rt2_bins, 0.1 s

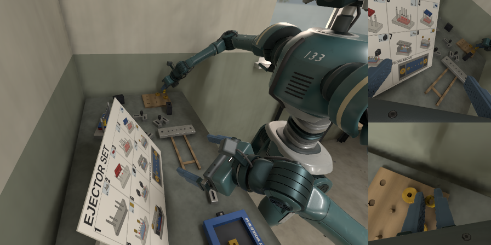R 477 -568 910, 44 -44 -78, -71 -70 0, 15. L 429 189 1094, 52 -75 -40, -71 -64 28, 110. Base. Camera 530 507 1424, -15 -80 -58, -99 13 7

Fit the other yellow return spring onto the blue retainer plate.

0 133 136 138 128 128 117 255 128 128 128 128 128 128 0 128 128 128
